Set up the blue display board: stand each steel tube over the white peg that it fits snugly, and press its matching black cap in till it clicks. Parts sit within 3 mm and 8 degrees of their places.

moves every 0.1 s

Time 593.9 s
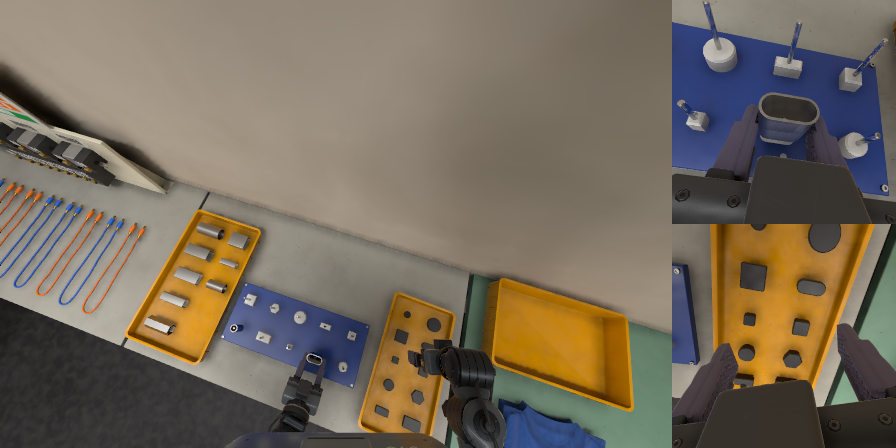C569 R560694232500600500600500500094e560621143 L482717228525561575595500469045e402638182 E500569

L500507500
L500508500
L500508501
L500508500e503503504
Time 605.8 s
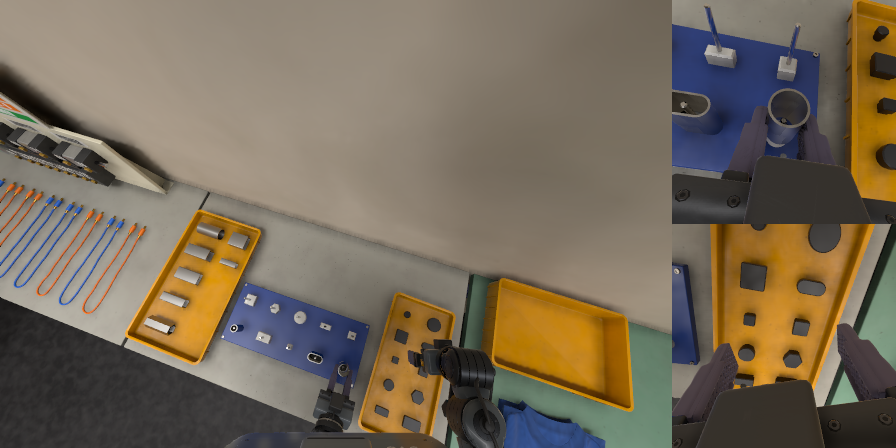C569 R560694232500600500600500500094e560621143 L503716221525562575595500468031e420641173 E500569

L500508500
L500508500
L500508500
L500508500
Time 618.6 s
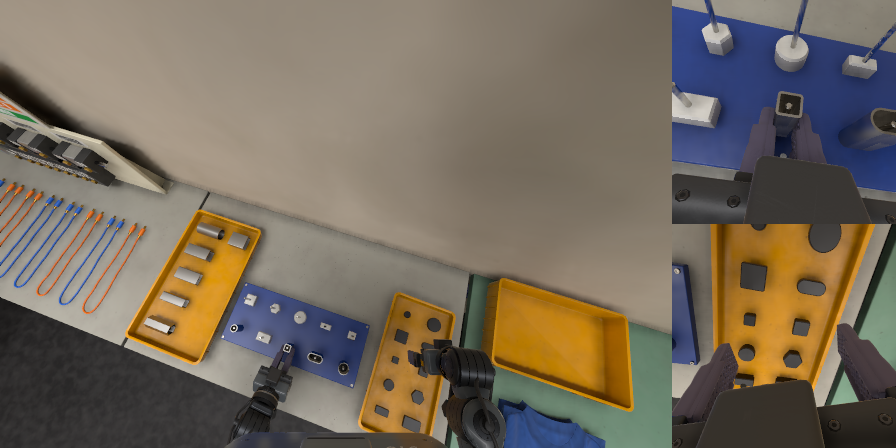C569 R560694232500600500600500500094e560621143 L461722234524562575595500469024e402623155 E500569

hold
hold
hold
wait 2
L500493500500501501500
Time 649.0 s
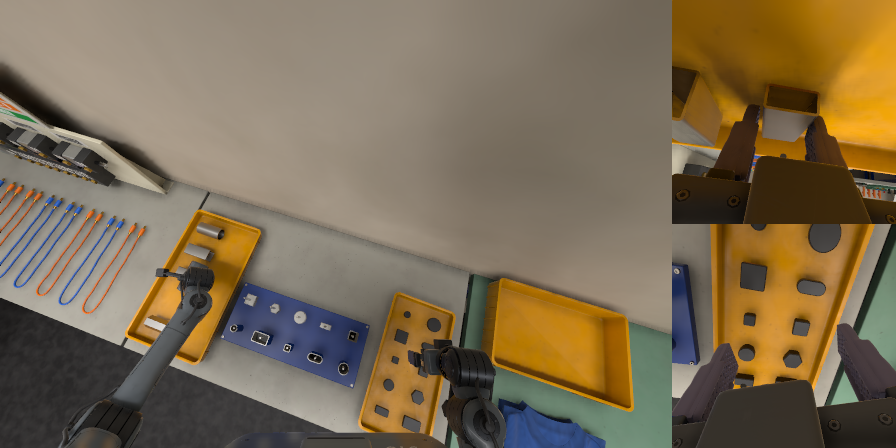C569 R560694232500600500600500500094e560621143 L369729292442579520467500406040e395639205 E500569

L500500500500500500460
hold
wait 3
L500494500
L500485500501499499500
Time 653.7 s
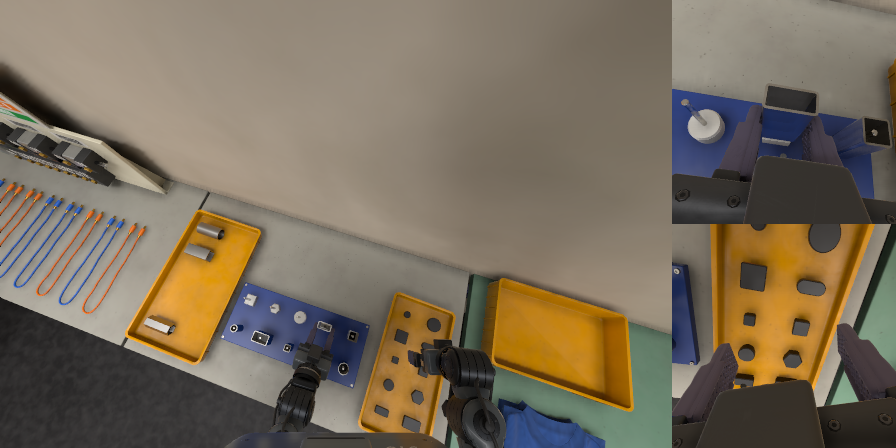C569 R560694232500600500600500500094e560621143 L489710249525561575595500468039e423630154 E500569

L500511500
L501508499
L500508499
L500508500
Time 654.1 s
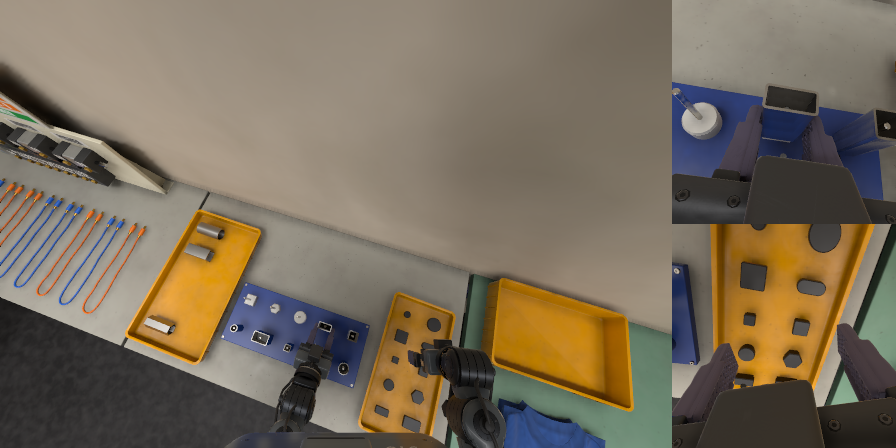C569 R560694232500600500600500500094e560621143 L489714249525562575595500468039e424631155 E500569

L500508501
L500507500
L500506500
L500505500
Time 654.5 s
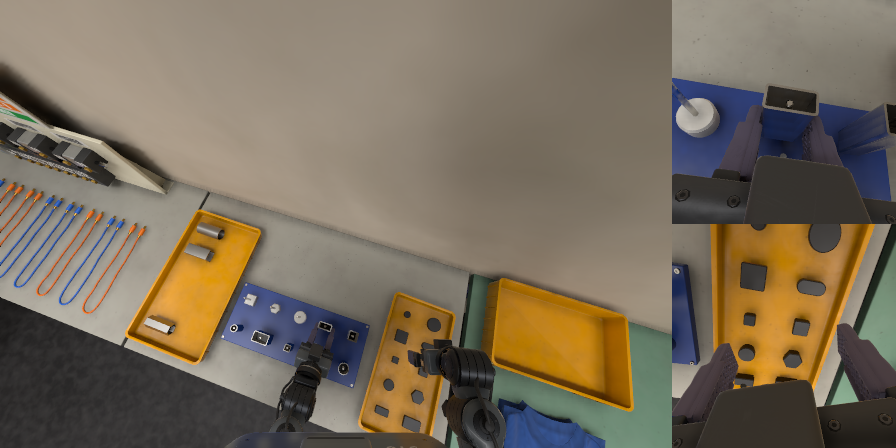C569 R560694232500600500600500500094e560621143 L489717249525562575595500468039e424632156 E500569

hold
hold
hold
L500500500500500500516
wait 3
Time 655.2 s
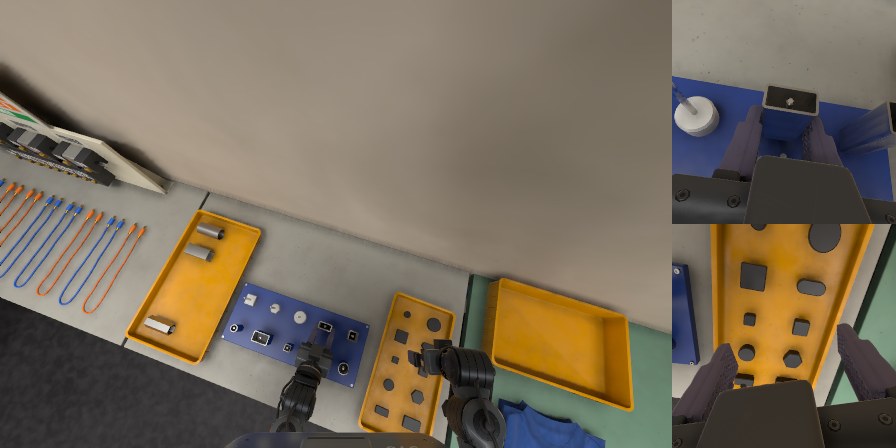C569 R560694232500600500600500500094e560621143 L489718249525562575595500468040e425632157 E500569

hold
hold
hold
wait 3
L500494500
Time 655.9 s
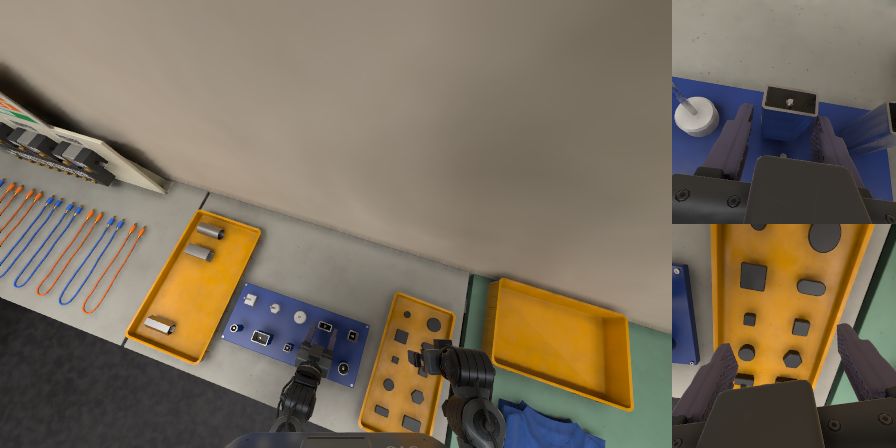C569 R560694232500600500600500500094e560621143 L489718249525562575595500468055e425632157 E500569

L499486500499501502500
L498475500496503507500
L495467501493506512500
L490467504491507514500
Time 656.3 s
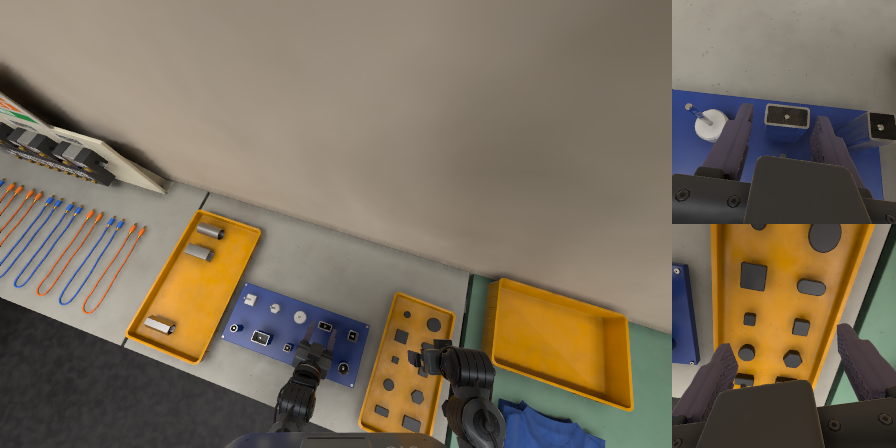C569 R560694232500600500600500500094e560621143 L488707249522568570593508463055e423629153 E500569

L484474508491507515511
L477485512491508514500
L471495516491508514500
L463500520491508514500
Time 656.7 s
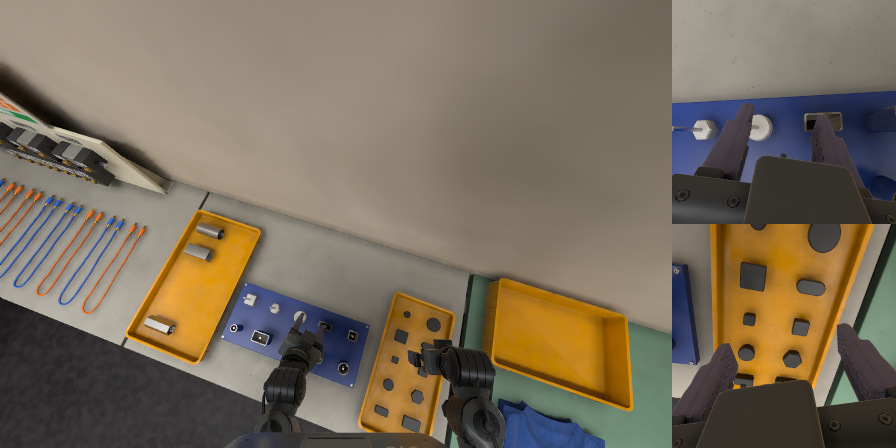C569 R560694232500600500600500500094e560621143 L478700254513581557584521450059e422631155 E500569

L458501523491508514500
L455502525491509514500
L454501525490509513500
L453501525490509513500
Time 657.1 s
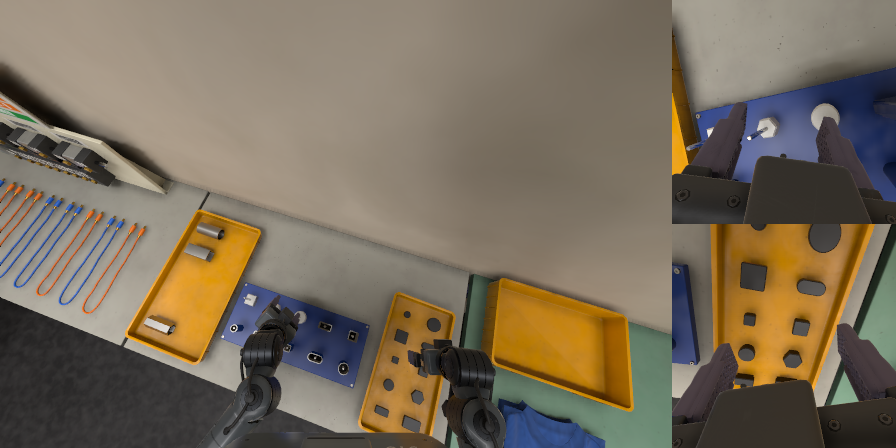C569 R560694232500600500600500500094e560621143 L459701265502590544571530436066e415636166 E500569

L453501526491510513500
L453501526491510513500
L453501526491510513500
L453501526491510512500
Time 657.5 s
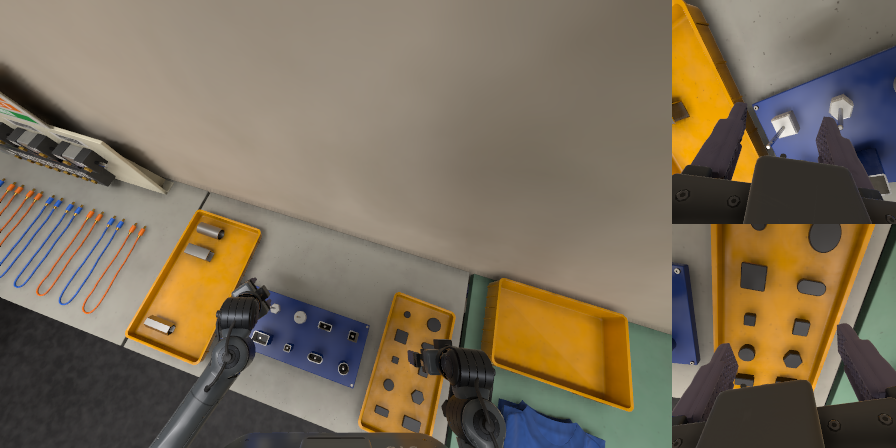C569 R560694232500600500600500500094e560621143 L438701276489594531553532422066e409640178 E500569

L453500525491511512500
L453500525491511512500
L452500526491511512500
L453500527491512512500
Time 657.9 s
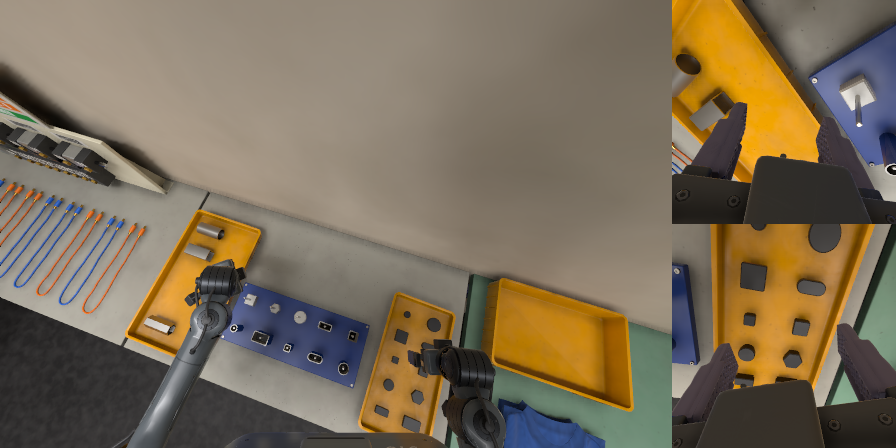C569 R560694232500600500600500500094e560621143 L417701288476595521533528410066e408643189 E500569

L454499527492512512500
L453499527493512511500
L453499526493513511500
L456500525493513511500
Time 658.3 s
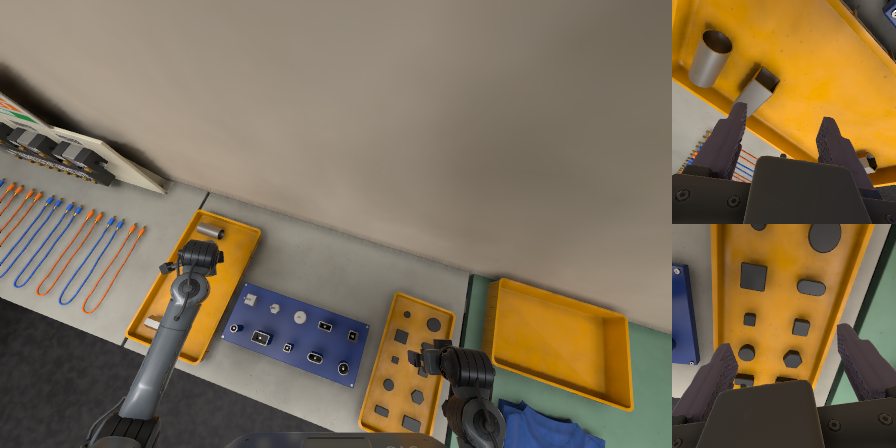C569 R560694232500600500600500500094e560621143 L398701298465592516513521403066e402643202 E500569

L459502524493513511500
L465509521494513511500
L471517517494514511500
L478524513494514511500e483488521
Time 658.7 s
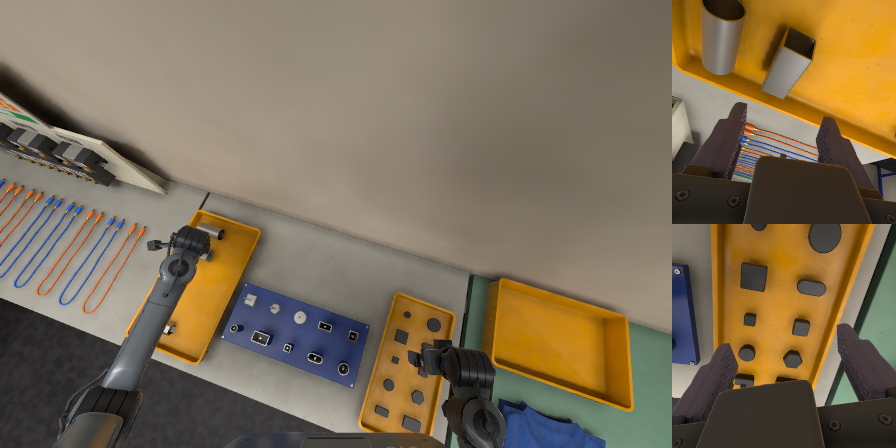C569 R560694232500600500600500500094e560621143 L380705309451586515487510401066e393638214 E500569

L485527509495514511500e487489520
L492522505497512509500
L496514502498509506500
L498507501499505503500
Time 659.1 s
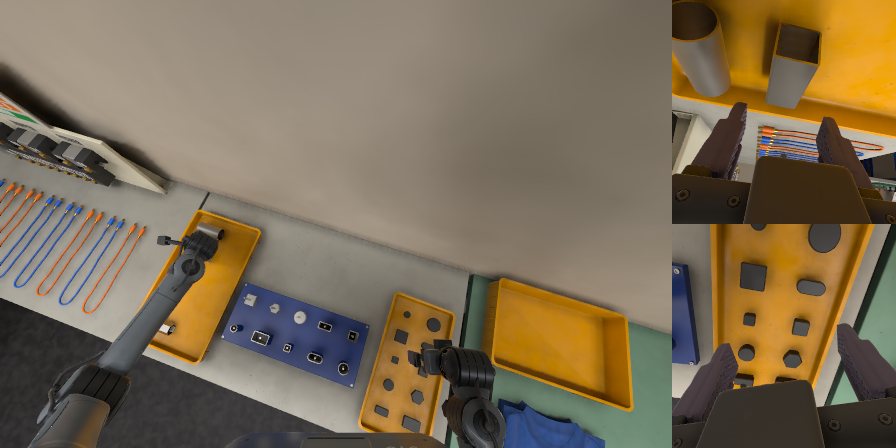C569 R560694232500600500600500500094e560621143 L375715312442579519469501405066e388634221 E500569

hold
L501500500500500500500
hold
L501501500500500500486
L502506500
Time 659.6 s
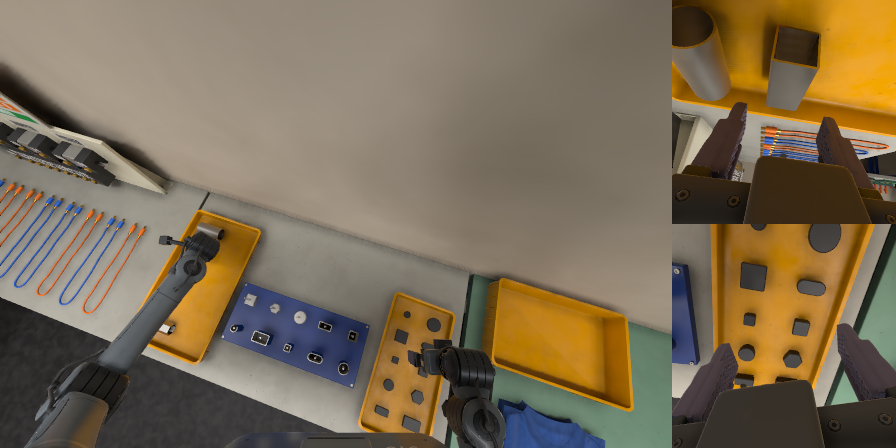C569 R560694232500600500600500500094e560621143 L375715312442579520468500405066e388634221 E500569

L502512500
L502516500
L501518500
L501514500
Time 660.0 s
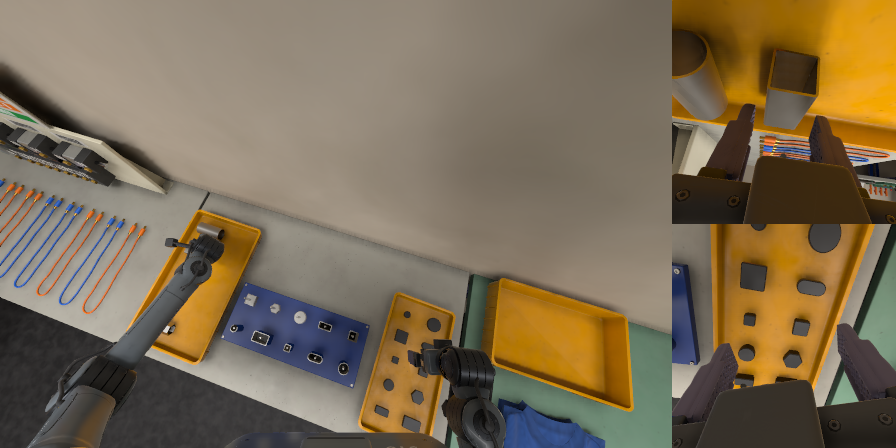C569 R560694232500600500600500500094e560621143 L375722312442579520468500405052e391635224 E500569

L500509500
L499504500
L500501500
hold
L501500500500500500460
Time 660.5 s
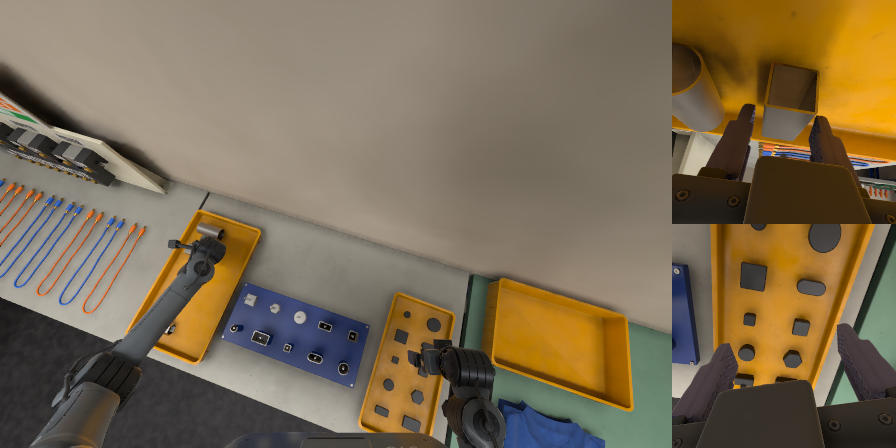C569 R560694232500600500600500500094e560621143 L375724312442579520468500405052e392635225 E500569

L500500500500500500460
L500500500500500500460
L500500500500500500460
L500500500500500500462
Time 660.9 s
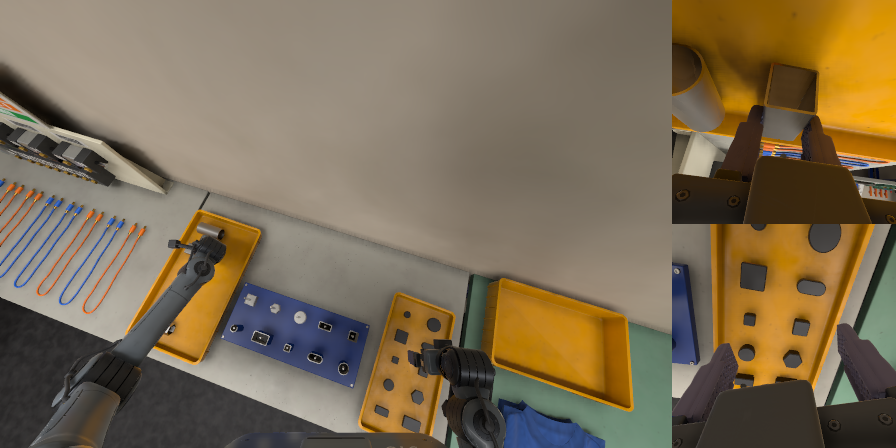C569 R560694232500600500600500500094e560621143 L376724312442579520468500405037e392635225 E500569

hold
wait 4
L500494500501499500500
L500486500503498499500
L501473501508495496500
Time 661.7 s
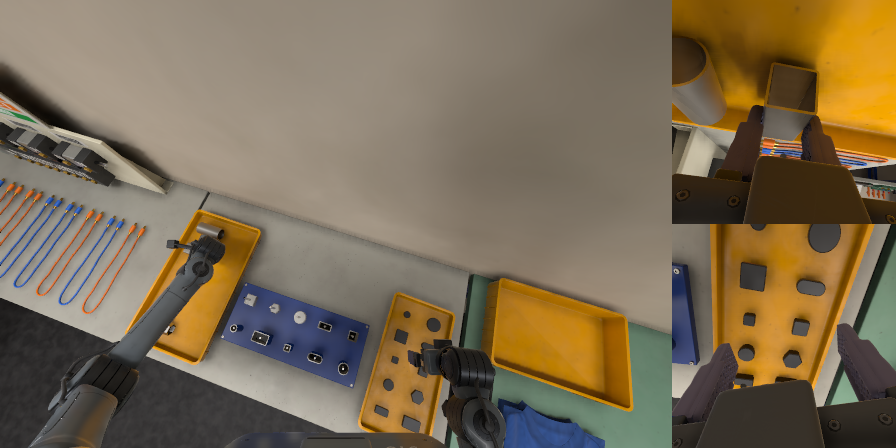C569 R560694232500600500600500500094e560621143 L376722312442579521469502405037e390635223 E500569

L502463500512493493500
L504457498514493491500
L506457497514493491500
L508461496514492491500
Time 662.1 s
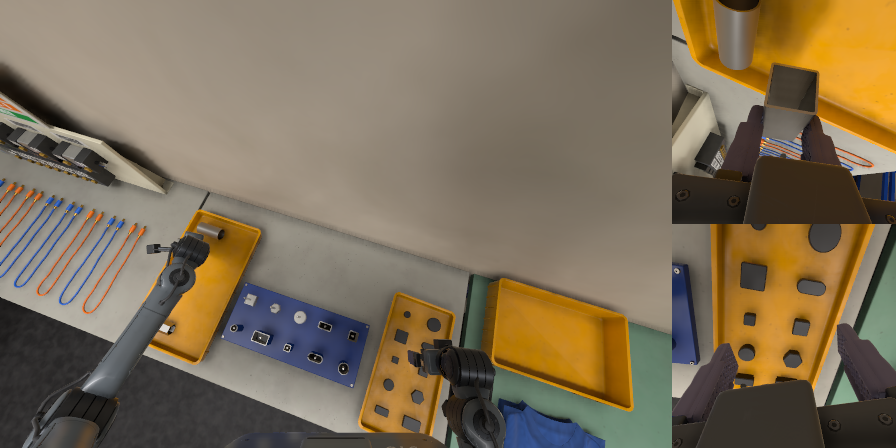C569 R560694232500600500600500500094e560621143 L378704311450581531481525405037e386634210 E500569

L510468494514493490500e509506468
L511480492513494489500e516509468
L512491490512494489500e518508470
L514496488512494488500
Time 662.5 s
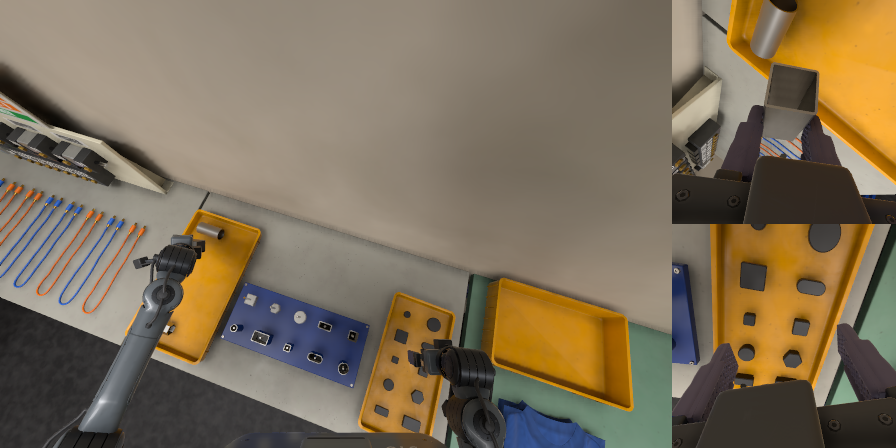C569 R560694232500600500600500500094e560621143 L383694308460581542497545411037e393637196 E500569

L516499486512494487500
L519500484512494487500
L520499482511494487500
L521499480510495486500
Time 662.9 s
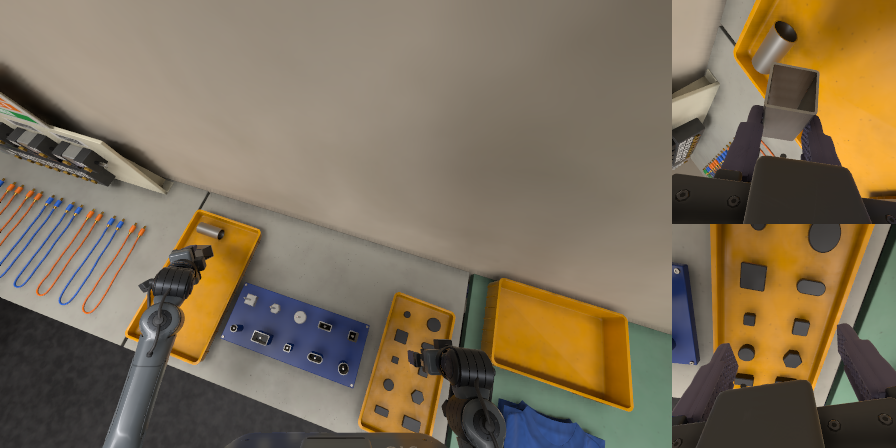C569 R560694232500600500600500500094e560621143 L391694301472580554516559421037e405640181 E500569

L523500479510495486500
L525500477509495485500
L525499475509495484500
L525499475508495484500
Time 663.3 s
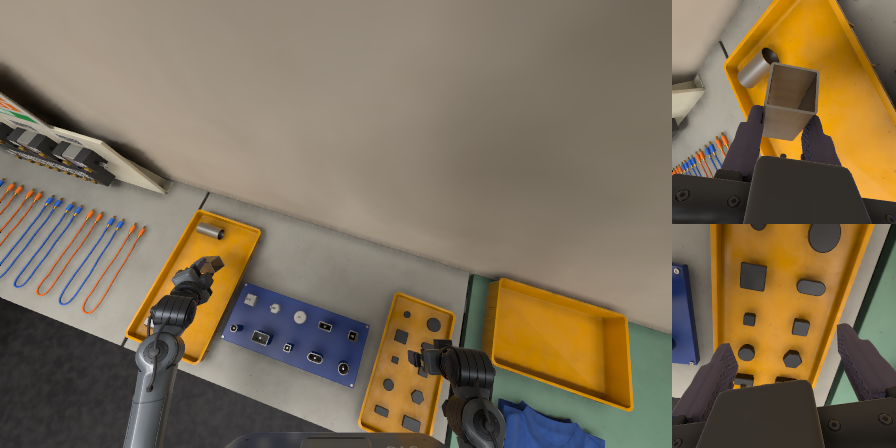C569 R560694232500600500600500500094e560621143 L401693290485576563536564432037e417637167 E500569

L525499476507495484500
L524499478506495484500
L523500479505495483500
L521499481505495483500
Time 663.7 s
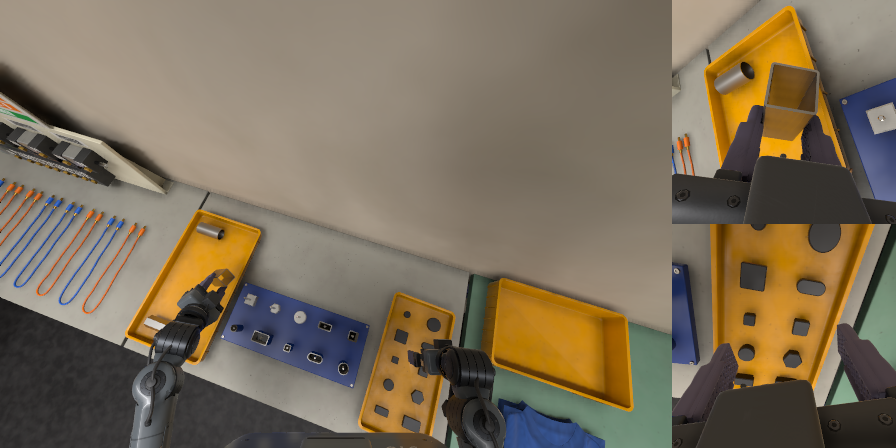C569 R560694232500600500600500500094e560621143 L412693280499572570557558441037e425632156 E500569

L519499483504495483500
L516499485503495483500
L515499486502494483500
L513499487501493483500
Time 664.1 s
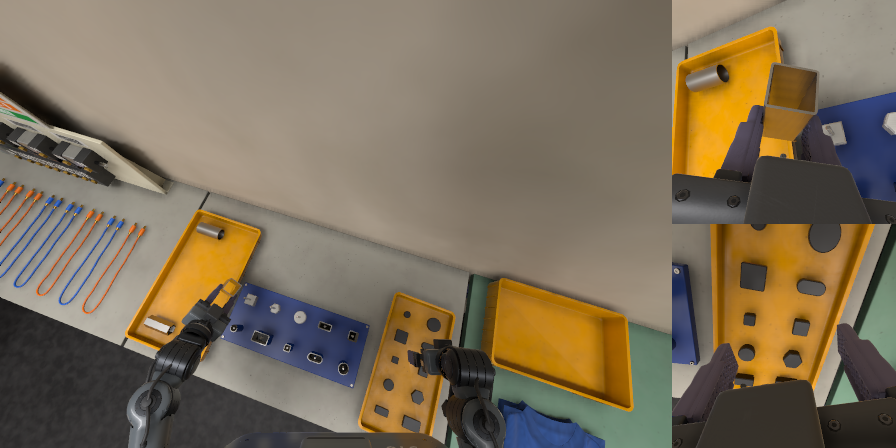C569 R560694232500600500600500500094e560621143 L420693273511567573575543450037e429627150 E500569

L511499489501493483500
L509499491500493483500
L508500493499493483500
L506502495498492484500
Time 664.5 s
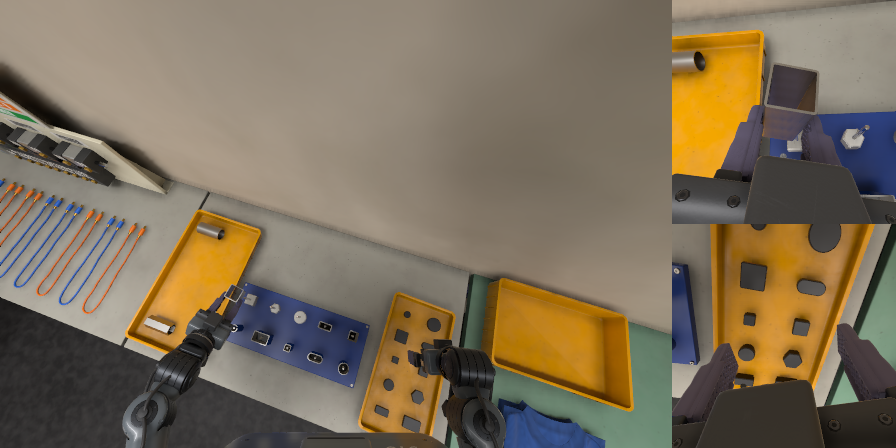C569 R560694232500600500600500500094e560621143 L424693269520563575589521459037e430625148 E500569

L505504496497492485500
L503505498498494487500
L501505500498495490500
L500502500499497495500
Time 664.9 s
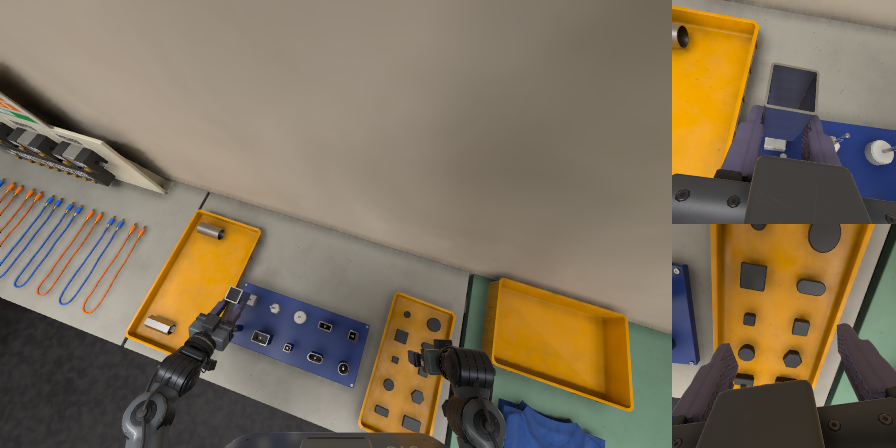C569 R560694232500600500600500500094e560621143 L426695268524562575595501468037e431626149 E500569

L500500500
hold
hold
L500509500
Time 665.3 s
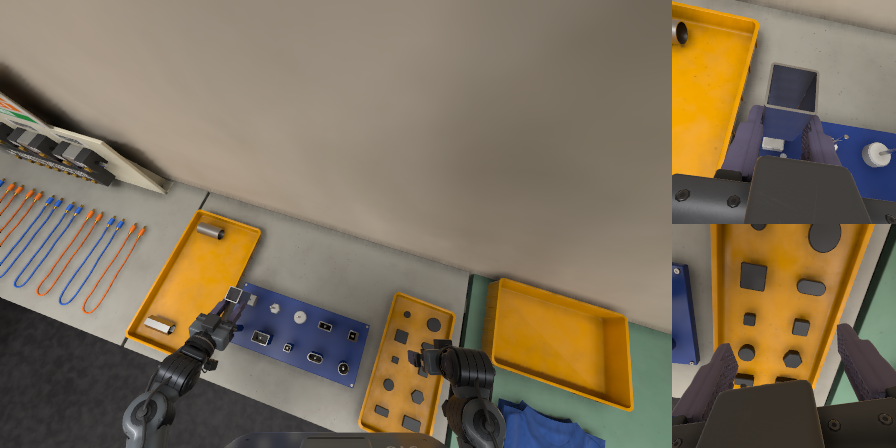C569 R560694232500600500600500500094e560621143 L426695268524562575595500469037e431626149 E500569

L499521500
L500529500
L500531500e503511512
L500526500
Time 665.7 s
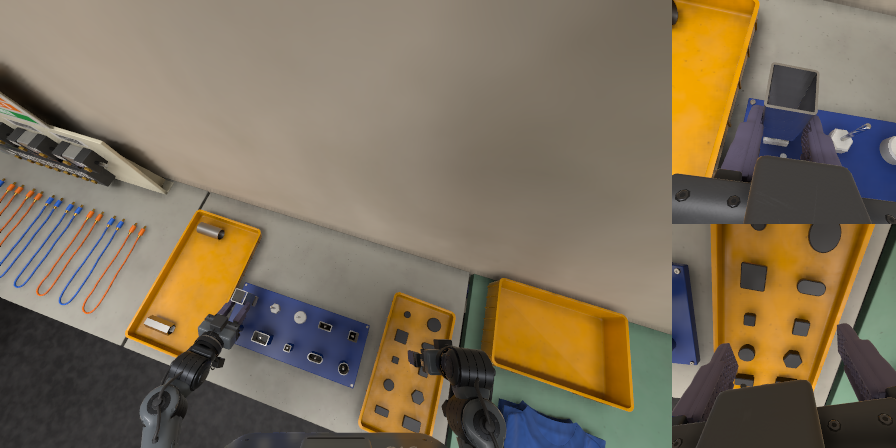C569 R560694232500600500600500500094e560621143 L426708268524561575595500469037e431630153 E500569

L500517500
L499511499
L499508500
L500507500
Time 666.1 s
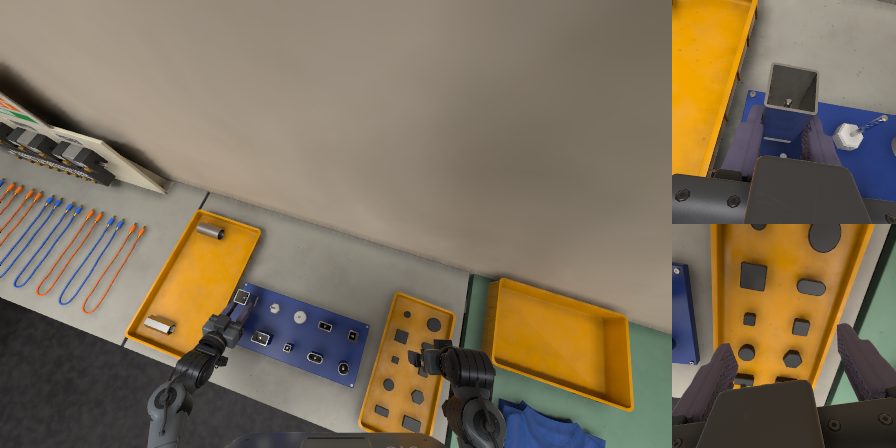C569 R560694232500600500600500500094e560621143 L426713268524562575595500469037e431632155 E500569

L501508500
L500509500
L500508500
L500506500
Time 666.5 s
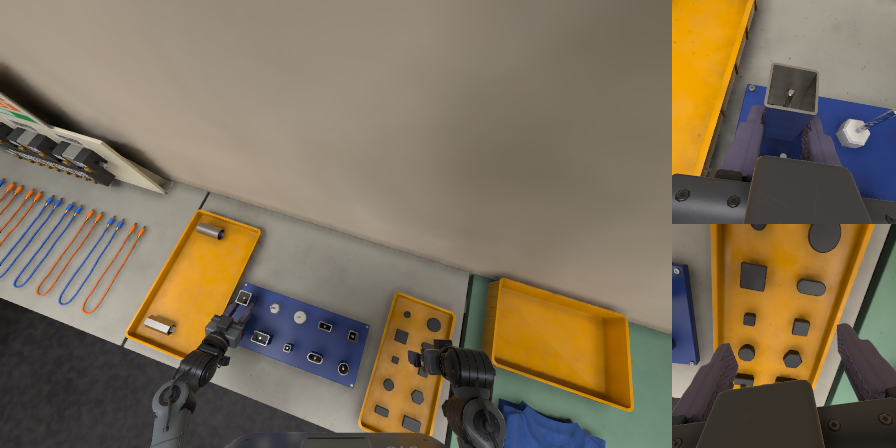C569 R560694232500600500600500500094e560621143 L426717268524562575595500469037e431633156 E500569

L500504500
L500502500
hold
hold
L500500500500500499516
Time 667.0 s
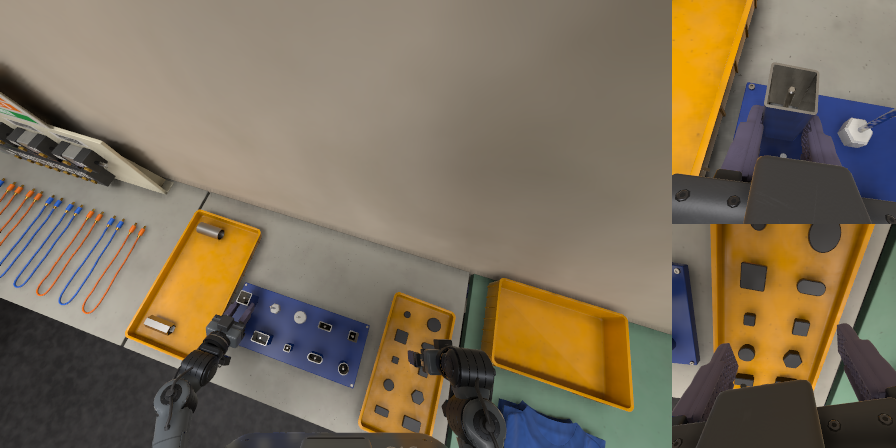C569 R560694232500600500600500500094e560621143 L426718268524562575595500469037e431633157 E500569

hold
hold
hold
hold
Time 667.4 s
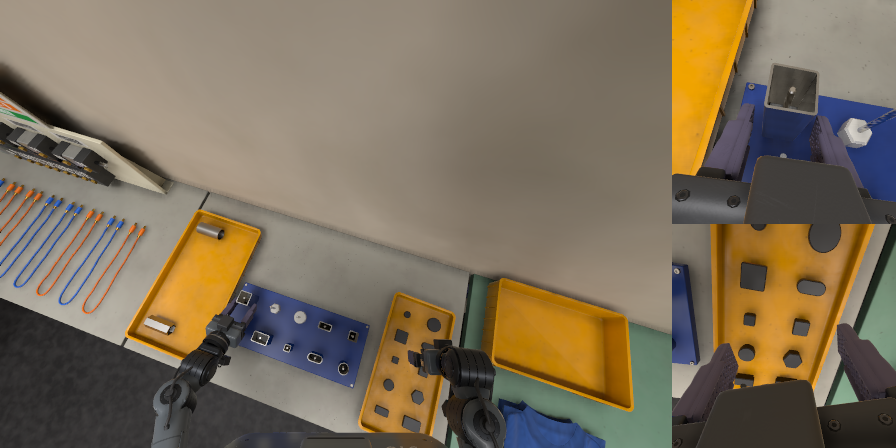C569 R560694232500600500600500500094e560621143 L426718268525561575595500469053e431633157 E500569

hold
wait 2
L500493500500500501500
L500486500500502502500
L500477499498507505500
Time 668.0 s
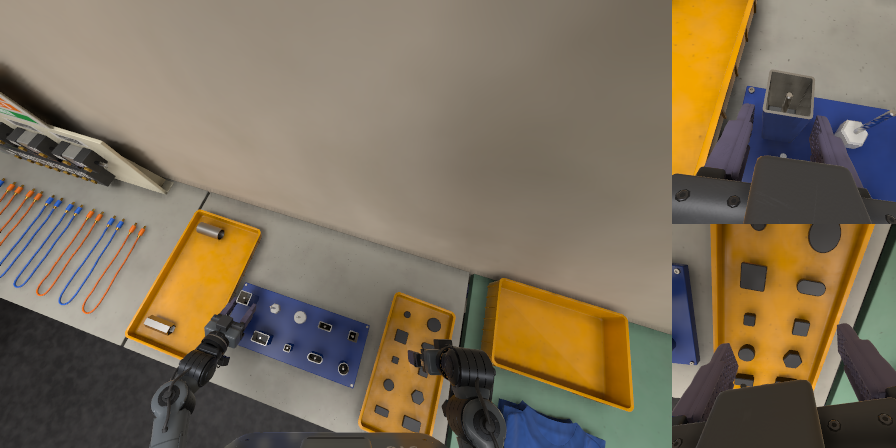C569 R560694232500600500600500500094e560621143 L426715268525562575595501468053e431632156 E500569

L498470498497512509500
L496475497496514512500
L494485497496514512513
L491493497496513512500
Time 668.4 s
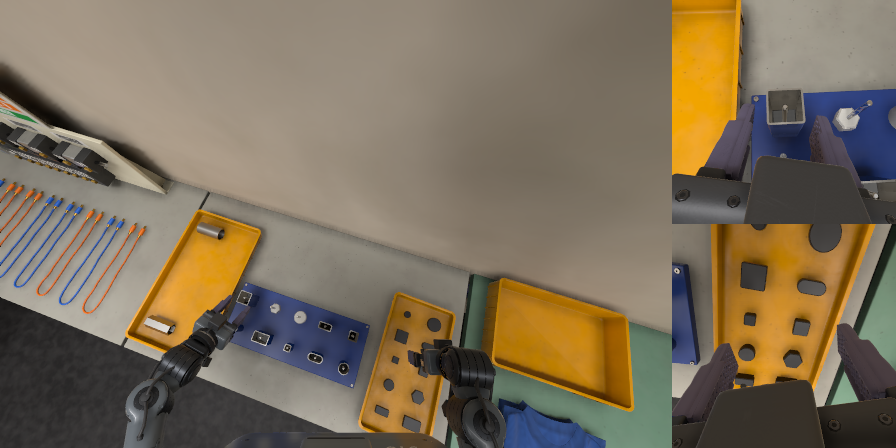C569 R560694232500600500600500500094e560621143 L424705266528570566585513449053e421628153 E500569

L487499496496513513500
L484501495496513513500
L481502494496512513500e480496504
L477502493496512514500
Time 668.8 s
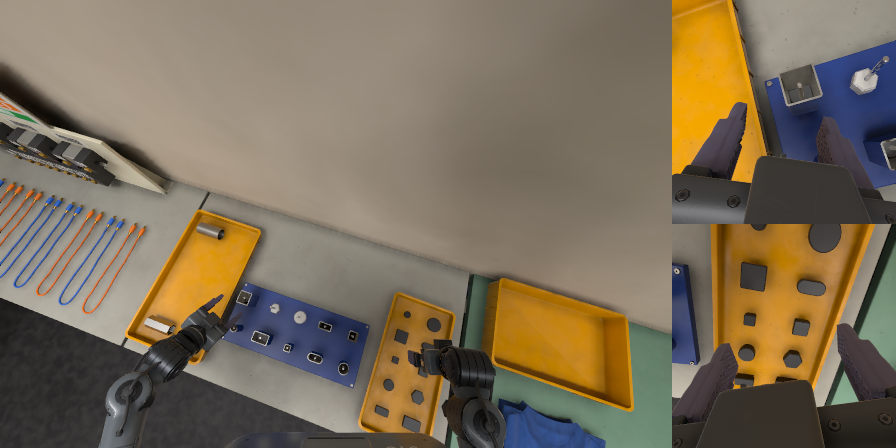C569 R560694232500600500600500500094e560621143 L418704265525578557572524435066e411626154 E500569

L475501493496512514500
L471501493496511514500
L468501492496511515500
L465501490496511515500
